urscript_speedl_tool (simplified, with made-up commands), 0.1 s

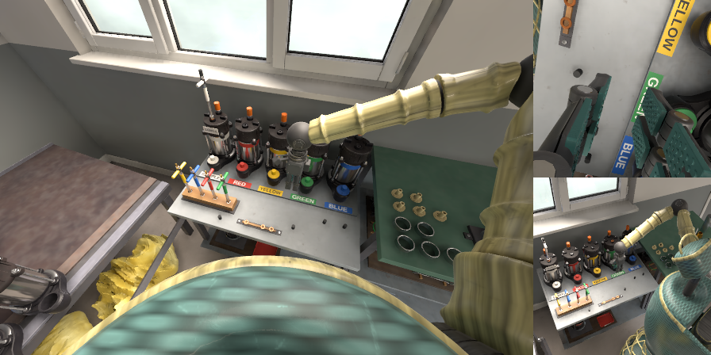R 106 605 479, 1 100 0, 29 0 96, 34. Base. Camera 823, 0 77 64, 100 0 0

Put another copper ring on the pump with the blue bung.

speedl(in_tool([0.068, -0.193, 0.178, 0.00, 0.00, 0.00]), a=5)
rq_move(178)
set_base([0.000, 0.000, 0.00])
